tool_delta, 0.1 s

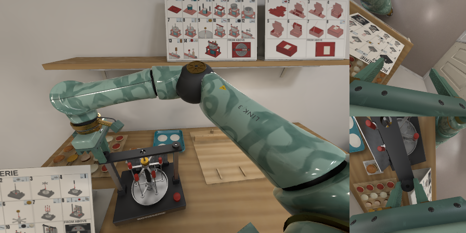R -241 330 260, -1 100 0, 13 0 -99, 28. L -722 193 45, 0 100 0, -91 0 -43, 110. Base. Head -25 34. Camera 1545, 0 55 83, 100 0 0

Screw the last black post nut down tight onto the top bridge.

R500500500500500555472 L500500500 B500500500 E500500
